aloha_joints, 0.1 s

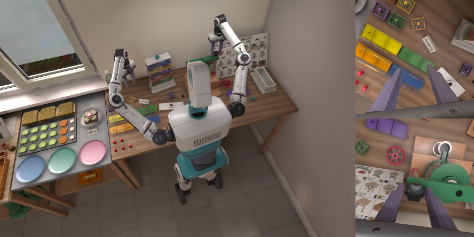R joints 121 34 -103 44 -75 112 -165, 557 -368 328, 0 0 -100, 10 100 0, 46. L joints 124 35 -107 62 113 -106 -119, 538 293 308, 0 0 -100, 56 -83 0, 53. Torso joints 388. Base. Camera -533 294 1391, 52 -15 -84, -36 -93 -5
[2.162, 0.611, -1.860, 1.086, 1.965, -1.848, -2.085, 0.41, 2.116, 0.589, -1.795, 0.764, -1.315, 1.954, -2.872, 0.36, 0.388, 0.000, 0.000, 0.000]

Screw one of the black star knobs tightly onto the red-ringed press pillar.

[2.162, 0.611, -1.861, 1.086, 1.965, -1.848, -2.085, 0.41, 2.117, 0.589, -1.796, 0.764, -1.314, 1.953, -2.862, 0.24, 0.388, 0.000, 0.000, 0.000]
